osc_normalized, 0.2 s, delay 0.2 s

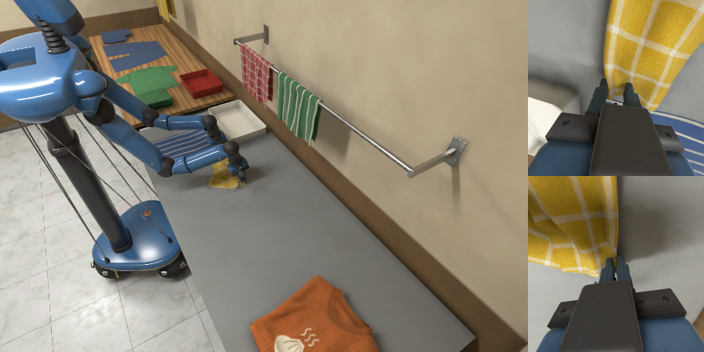R 580 -408 29, 20 0 -98, 98 0 20, 9. L 580 -159 28, 21 0 -98, -98 1 -21, 32. Base. Camera 129 -1434 1133, 35 62 -70, 87 -50 -1

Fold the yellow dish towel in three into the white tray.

[0.000, 0.000, 0.000, 0.000, 0.000, 0.000, 0.90, 0.022, -0.015, 0.066, 0.000, 0.000, 0.000, -0.06, 0.000, 0.000, 0.000]
